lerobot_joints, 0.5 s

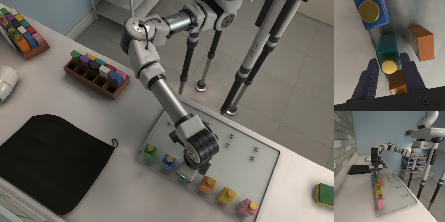R joints 15 104 -94 92 -76 86 -23, 708 284 102, 0 0 -100, -99 -15 0, 33. Torso joints 632. Base. Camera 940 339 901, -37 -28 -89, -67 74 5
{"j1.pos": 15.0, "j2.pos": 103.8, "j3.pos": -94.2, "j4.pos": 91.9, "j5.pos": -76.3, "j6.pos": 85.5, "j7.pos": -22.9, "grip.pos": 30, "t1.pos": 632.1, "forward.pos": 0.0, "left.pos": 0.0, "turn_left.pos": 0.0}

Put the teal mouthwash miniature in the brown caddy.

{"j1.pos": 15.0, "j2.pos": 103.8, "j3.pos": -94.2, "j4.pos": 91.8, "j5.pos": -76.2, "j6.pos": 85.5, "j7.pos": -22.4, "grip.pos": 0, "t1.pos": 632.1, "forward.pos": 0.0, "left.pos": -0.2, "turn_left.pos": 0.0}
